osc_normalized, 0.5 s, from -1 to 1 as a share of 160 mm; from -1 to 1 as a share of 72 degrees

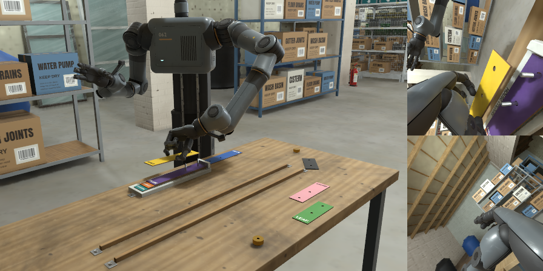R 473 -230 364, 86 51 6, 45 -81 36, 96, tips 17 -13 122, 29 106 123, 6 107 125, -18 107 121. L 572 81 81, 55 -41 -73, 51 86 -10, 26, tips 17 -17 108, 27 -76 109, 6 -45 63, -14 -42 57. Base. Camera 1753 457 525, -94 -20 -28, -20 98 -2

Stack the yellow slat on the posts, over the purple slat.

[0.000, 0.000, 0.000, 0.000, 0.000, 0.000, -1.00, 0.000, 0.000, 0.000, 0.000, 0.000, 0.000, 0.000, 0.000, 0.000, 0.000, 0.000, 0.000, 0.036, 0.152, -0.092, 0.000, 0.033, 0.009, 0.77, 0.000, 0.000, 0.000, 0.000, 0.000, 0.000, 0.000, 0.000, 0.000, 0.000, 0.000, 0.000, 0.000, 0.000, 0.000]
